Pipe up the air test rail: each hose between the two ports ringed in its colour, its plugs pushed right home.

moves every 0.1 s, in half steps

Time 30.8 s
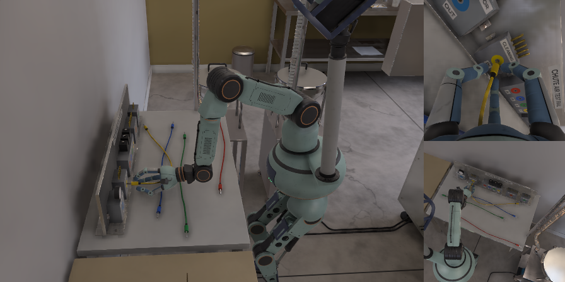C534 R433735524403521492483451585024t500480646i518510647m483510647e512638542

R513500501i496497500m504497500
R508500500t500504501i496497500m504498500
Ri496497500m504498500
R500500500t500504500i495498500m504498500
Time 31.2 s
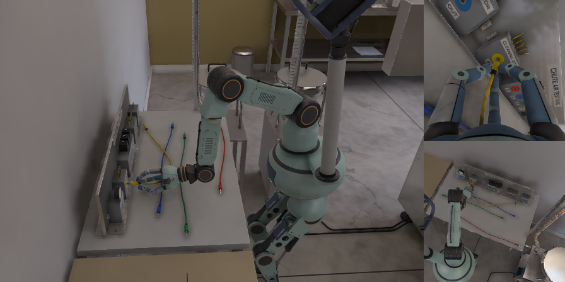C534 R435735524402521492483451585014t500485647i513507647m487507647e512638541

R494500499t500506500i495498500m505497500
R487500499t500506500i495498500m505497500
R485500499t500503500i495497500m500500499
R481498498t500499499i497498499
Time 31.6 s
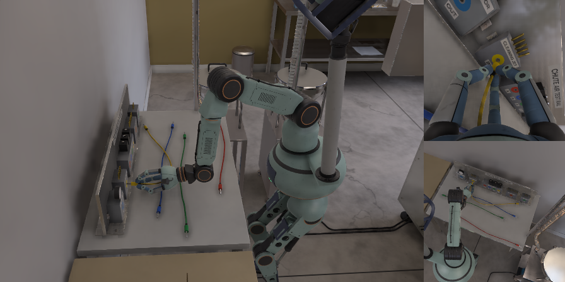C534 R434736524403521492483451585008t500488648i509506647m489507648e512638541

R475498497t500507496i493495495m510494495
R471500498i494496495
R477502499t500510496i495498497m515491494
R477500499t500510496i494498498m515490493
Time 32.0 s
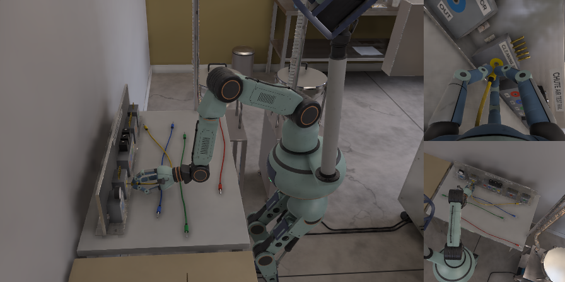C534 R430735524403521492483451585008t500487647i507503645m487508648e512639542

R473500500t500511495i493498497m515489491
R475502499t500512495i491497496m516488490
R486502501t500513494i489496494m516487489
R494502501t500514493i487496493m516486489
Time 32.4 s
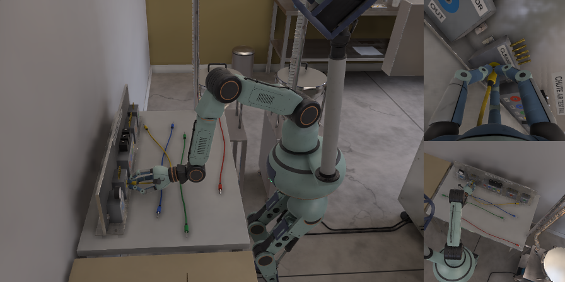C534 R426735524402521492483451585008t500487647i509504646m488508648e511640543

Ri486496492m517486488
Rt500515492i485496492m518485487
Rt500516491i484495491m519484486
Rt500510495i490497495m512490492
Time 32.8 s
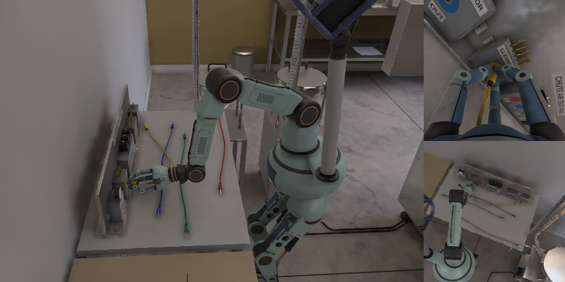C534 R426735524402521492483451585008t500488647i509504646m488508648e511640543

R498502502t500502499i498499499m502498499
Rt500498500i502501500m499501500
Rt500496500i503502500m497502500
Rt500493499i506505500m493503499
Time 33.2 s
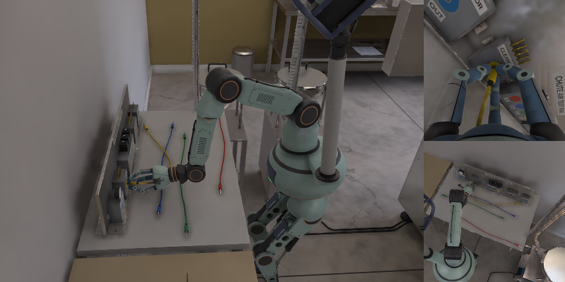C534 R426735524402521492483451585013t500485648i511504646m487509648e511640543

Rt500490499i510508500m491504499
Rt500493499i509507500m494502499
Rt500497500i505504501
hold
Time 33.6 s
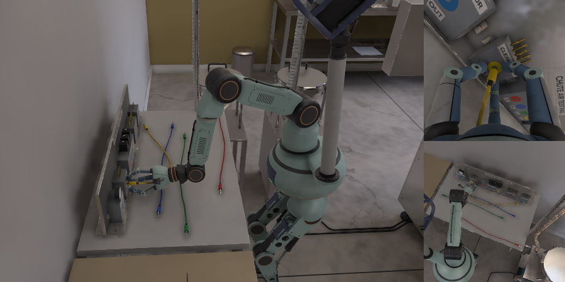C534 R426735524403521492483451585031t500477647i520512647m480512647e511640543

Rt500501500
hold
R502500500
hold
hold
Rm500499500
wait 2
R508500500
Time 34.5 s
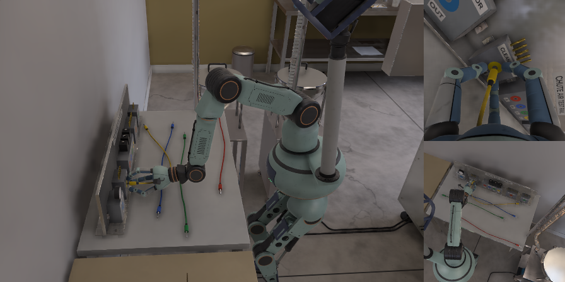C534 R426735524403521492483451585031t500477647i520512647m480511647e511640543

R519500502
R523500501
R523502501
R521502502
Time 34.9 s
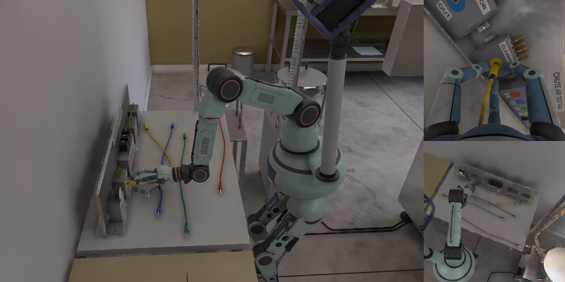C534 R431735524403521492483451585031t500477647i520512647m480511647e512639542

R518500500
R513500501
hold
hold
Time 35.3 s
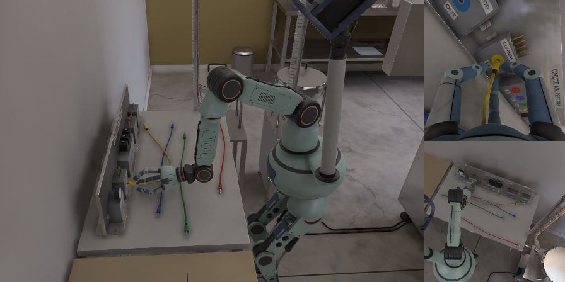C534 R433735524403521492483451585031t500477647i520512647m480511647e512638541

hold
Rt500505500i495497500m505498500
hold
Rt500505500i495497500m505498500
Rt500505500i495497500m505497500
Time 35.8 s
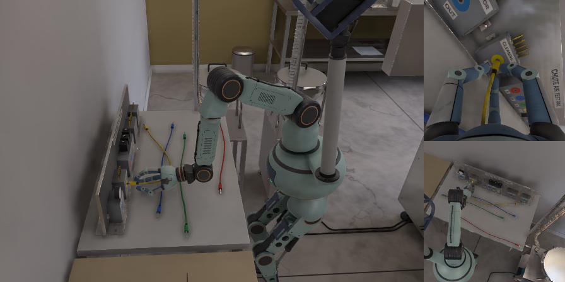C534 R433735524403521492483451585021t500482647i516509647m484510647e512638541

Rt500505500i495497500m504497500
Rt500505500i495497500m505497500
Rt500505500i495497500m505497500
Rt500505500i495497500m505497500
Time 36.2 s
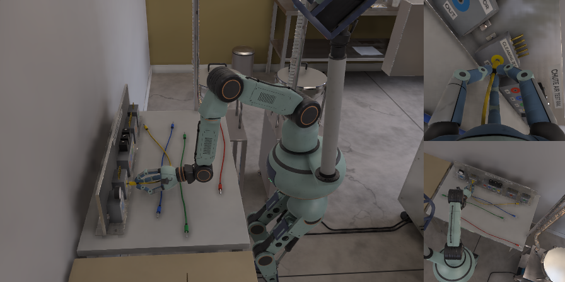C534 R433735524403521492483451585010t500487647i511507647m488507647e512638541

Rt500505500i495497499m501499499
Rt500507497i491495495m509495495
Rt500519489i476486483m524486483
Rt500527481i467481470m535480471
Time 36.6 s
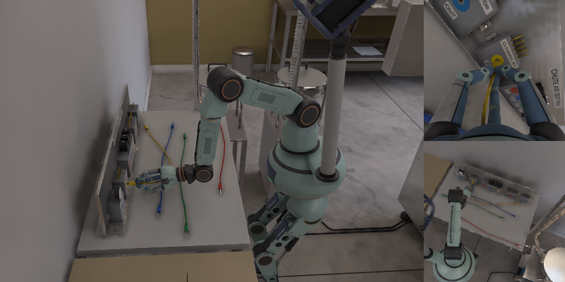C534 R433735524402521492483451585004t500490647i508505647m490506647e512638541

Rt500522485i472484477m529483477
Rt500525483i470482473m532481473
Rt500527481i467481469m535480470
Rt500530478i464479465m537479465
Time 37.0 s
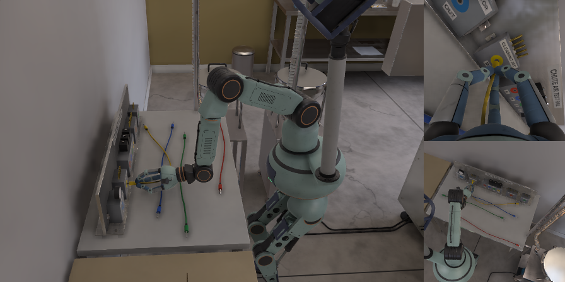C534 R433735524402520492483451585003t500491646i507504647m490506647e512638541

R498502498
R492502500
R485504499
R479504498
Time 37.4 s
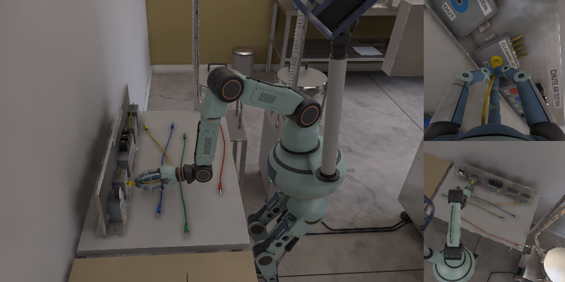C534 R433735524402520492483451585003t500491646i507504646m490506647e512639542

R475504497
R471504498
R471504498
R471504498
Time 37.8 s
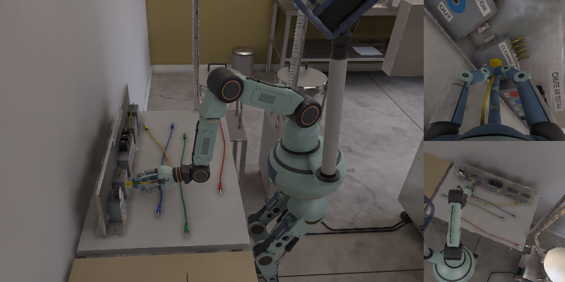C534 R430735524402520492483451585003t500491646i507504646m491506647e511639542

R469504499
R469504499
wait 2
R478504501t500529479
R486504501t500524483i470483473m531481473
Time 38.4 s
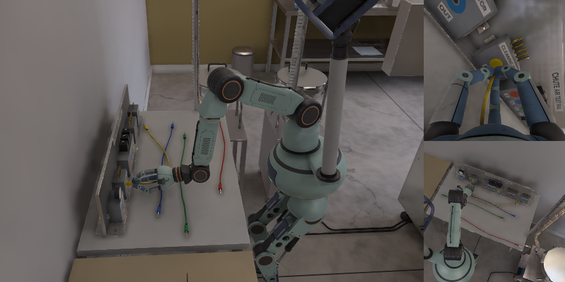C534 R430735524402520492483451585003t500491646i507504646m491506646e511639542

R492504502t500507493i488493489m513491489
R498502502t500491500i507504499m494502499
Rt500487501i513508501m489506501
R500502500t500486501i514510502m487507501
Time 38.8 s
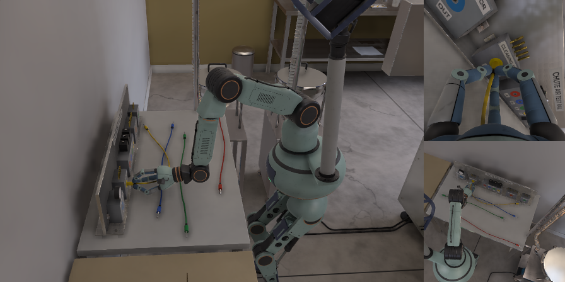C534 R430735524402521492483451585013t500484646i512506645m488507645e511639542

Rt500492501i511507502m491505501
Rt500498500i504502500m497502500
Ri500499500
Rt500501500i499499500
R500498500
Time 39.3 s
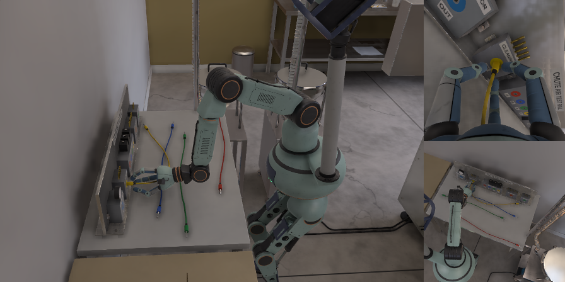C534 R430735524403521492483451585031t500477646i521511646m480512646e512639542

R506488501500496500500i499500500
R511474502502490498500
R515464503505480495500
R517462504507470492500
